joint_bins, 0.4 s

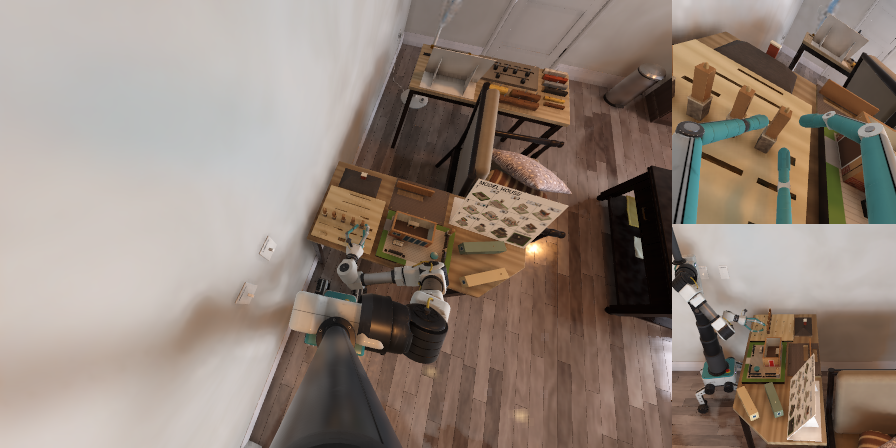R joints 38 26 -116 102 -34 -99 -148, 465 -49 80, 92 -13 -37, -15 -99 0, 42, tips 0 -27 200, 24 14 200, -24 14 200. Torso joints 509. Base. Camera 29 5 1212, 35 7 -93, 20 -98 0

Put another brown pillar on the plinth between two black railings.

132 128 131 116 133 142 132 61 128 128 128 128 128 128 128 128 128 128 128 128 128
